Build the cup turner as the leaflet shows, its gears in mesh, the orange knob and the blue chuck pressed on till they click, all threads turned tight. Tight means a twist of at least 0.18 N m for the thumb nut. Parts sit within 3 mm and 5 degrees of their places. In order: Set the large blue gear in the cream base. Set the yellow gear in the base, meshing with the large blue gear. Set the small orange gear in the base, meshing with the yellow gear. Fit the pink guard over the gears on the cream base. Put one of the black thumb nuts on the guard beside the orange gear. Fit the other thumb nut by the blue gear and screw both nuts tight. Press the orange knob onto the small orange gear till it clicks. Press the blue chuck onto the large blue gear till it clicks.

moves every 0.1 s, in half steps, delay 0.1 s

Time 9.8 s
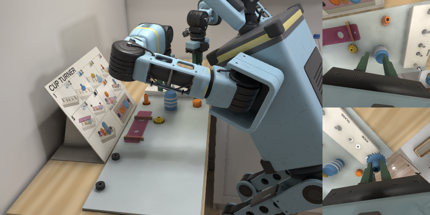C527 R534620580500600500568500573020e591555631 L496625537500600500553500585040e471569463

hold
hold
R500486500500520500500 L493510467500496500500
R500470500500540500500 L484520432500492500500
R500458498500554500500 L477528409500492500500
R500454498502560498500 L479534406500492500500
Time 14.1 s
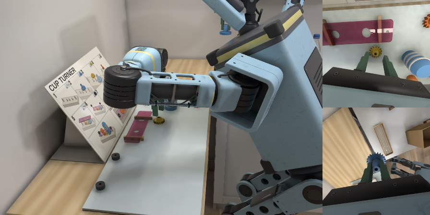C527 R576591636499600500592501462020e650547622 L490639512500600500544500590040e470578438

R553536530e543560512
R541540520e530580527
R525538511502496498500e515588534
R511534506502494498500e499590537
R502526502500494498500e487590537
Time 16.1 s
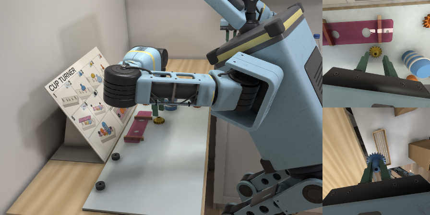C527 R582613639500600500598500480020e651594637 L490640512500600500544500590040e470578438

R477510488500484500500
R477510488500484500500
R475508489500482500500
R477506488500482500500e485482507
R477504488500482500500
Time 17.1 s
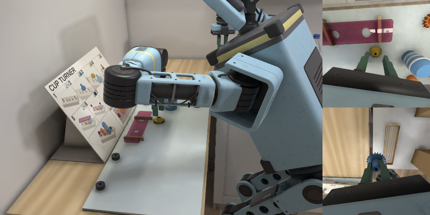C527 R570616633500600500599500512020e641593641 L490639512500600500544500590040e470578438

R486496493500486500500e491478504
R489494494500488500500
R491494496500490500500
R491498496500492500500
R491496498500492500500
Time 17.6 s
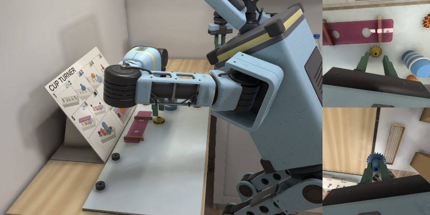C527 R567615631500600500597500523020e638590642 L490640512500600500544500590040e470578438

R493494497500492500500
R495494497500494500500
R496494499500494500500
R496496499500494500500
R498496498500496500500
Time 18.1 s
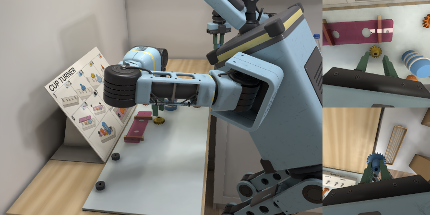C527 R565614631500600500596500529020e635590643 L490639512500600500544500590040e470578438

hold
R498498500500498500500
R498498500
hold
hold
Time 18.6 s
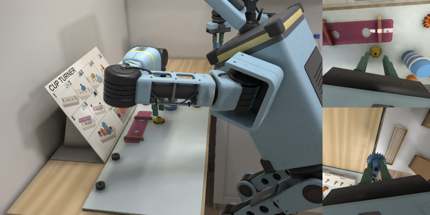C527 R565613631500600500595500531020e634590643 L490639512500600500544500590040e470578438

R474502481 L502516498
R443504461e437496511 L501532496
R422506447e416480509 L499534496
R412506438 L500526498502500500469
R409506435
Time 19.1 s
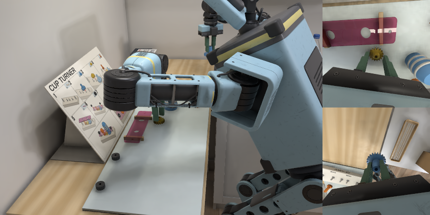C527 R552614622501600500595499531020e622589644 L490645511500600500544500590040e470581437

R409508435e406460491 L502504500e498502498
R410508437e409456484
R410506437e407464476 Le498502500
R410508437e404472469
R408504437e402476461 L498498500
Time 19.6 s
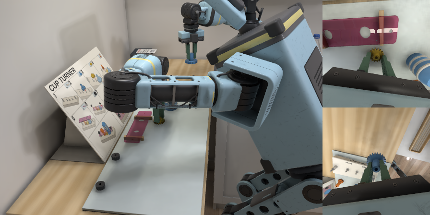C527 R527616604501600500595499531020e595581641 L491646511500600500544500590024e470582437

R408506437e405486456
R408508437
R412512440
R421518445
R438522456
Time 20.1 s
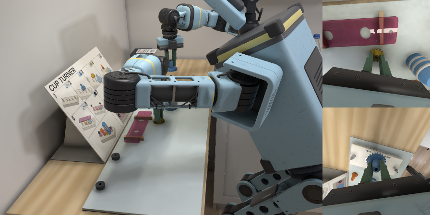C527 R502619587501600500595499531020e569578628 L491646511500600501544500590018e470582437

R458526472
R479528488
R493526495
R498516498
R500508500
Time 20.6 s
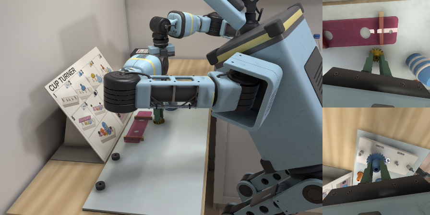C527 R494626581500600500595500531020e560581621 L491646511500600501544500590018e470582437

hold
hold
hold
R502512500
R502522500
R502522500
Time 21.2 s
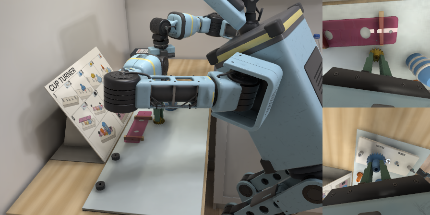C527 R495628581500600500595500531020e560583621 L491646511500600501544500590018e470582437

R500516500
R500516500
R500518500
R500522500
R500524500
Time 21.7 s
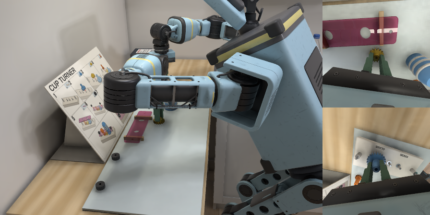C527 R495633581500600500595500531020e560585622 L491646511500600501544500590018e470582437

hold
R500504500
hold
hold
R500502500498500500514
hold
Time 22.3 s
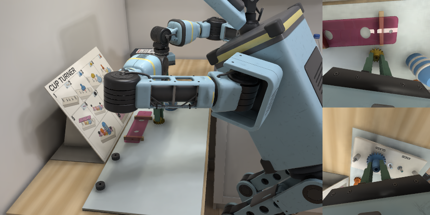C527 R495636581500600500595500531020e560586622 L491646511500600501544500590018e470582437

hold
hold
R500482500 L500480500
R500452502 L500444502
R500432518500500500506 L506414517e506452517
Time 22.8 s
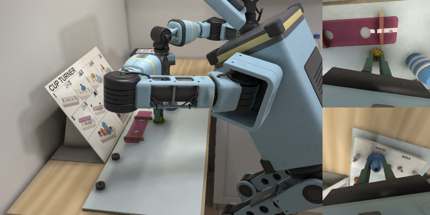C527 R495635581500600500595500531034e560586622 L490645511500600501544499590018e470581437

R498428551 L511402543498498500500e503440546
R496440580 L519420574e502446581
R494454599 L525446601
R494464603 L527474615500498498500
R493466604 L528488619
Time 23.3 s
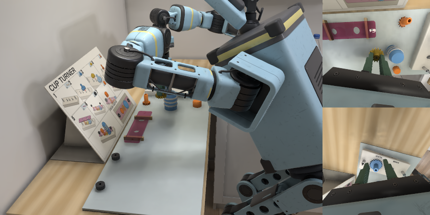C527 R494618597500600499595500531040e564578625 L494624527500600500543501590018e471568453

R493468604502500500500 L528496619e524490620
R495470603 L529498621e534492616
R494474593 L527500621502498502500e541498612
R496478578 L526504619
R494480560 L524510605
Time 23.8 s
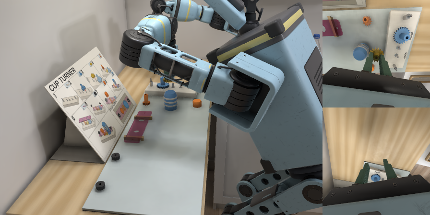C527 R492610625501600499595500531040e567575625 L502622559500600499542500591018e478566486

R497488544 L518520580
R497492527 L511526553502498500500
R498496511 L503530524
L497526507
L498514500
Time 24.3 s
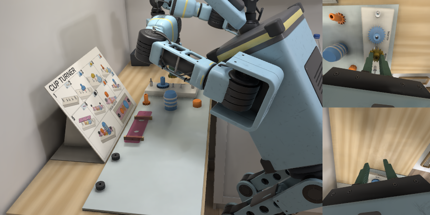C527 R492606635500600499595500531040e565573623 L507627578501600500541500591018e487571503

L500506500
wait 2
R500500500
hold
L500506498
L499520496500502502500e498502498
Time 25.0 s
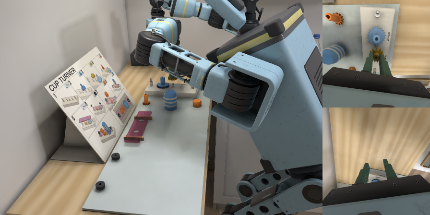C527 R492606635500600500595500531040e565573623 L506629578500600500541500591018e487572503

L499524496
L500518498
L500514500
L500514500
L500516500
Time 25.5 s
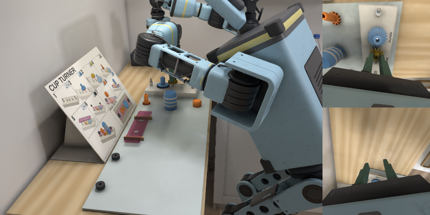C527 R492606635500600500595500531040e565573623 L506634578500600500541500591018e486574503

L500516500
L500514500
L500514500
L500514500
hold
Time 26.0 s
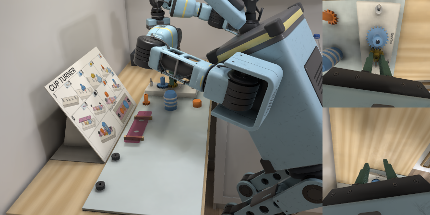C527 R492606635500600500595500531040e565573623 L507638578500600500541500591018e486576503

hold
hold
L500500500498500500513
hold
hold
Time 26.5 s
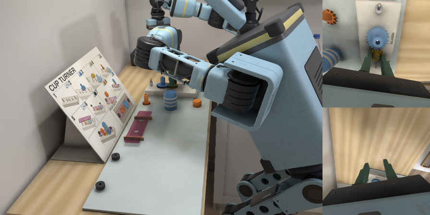C527 R492606635500600500595500531040e565573623 L507639578499600499541501591031e486576504

hold
L500480500
L500442500
R498504482 L490426480500512500540e492460473
R492510451500504500500 L475438440500530500540e469462437
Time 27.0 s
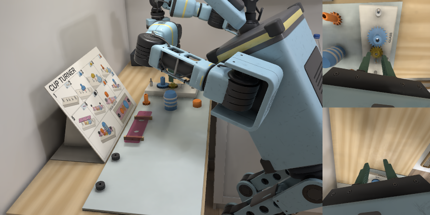C527 R492607634500600500595500531040e565573623 L506629576499600500545501589033e486571501

R484518422500508500500 L460462406500542500540e451478410
R480522400500508500500 L451486392500548500531e446496395
R478524394500508500500 L448502386500550500500e449512388
R480524394500508500500 L450508386498552498500e456518382
R480524392498508500500 L450510384498552498500e468514382
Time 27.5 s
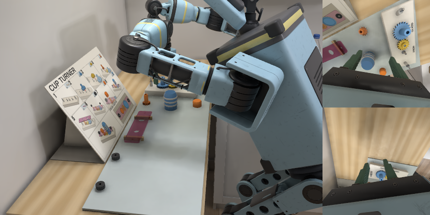C527 R487612611500600500597500524040e562575622 L495624551499600501575500566078e475570479

R480526392498510500500 L450510384498552500500
R480526394500510500500 L450510386498550500500
R480524392500508500500e463502457 L451508388498550500500
R480524392498508500500e459500451 L451512388498550500500
R478524394498508500500 L451514390498550500500
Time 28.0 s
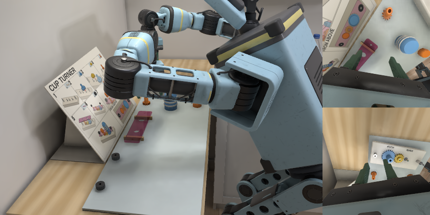C527 R481619581500600500599500516040e553577612 L481627520500600501597500523078e469575446

R481528398500508500500 L458520402498550500500
R482532400500508500500 L468526425498548500500
R483534418500508500500 L478530453498536500500e515516452
R488534443500508500500 L490530480e507508476
R493534467498506500500 L497524496500504500500
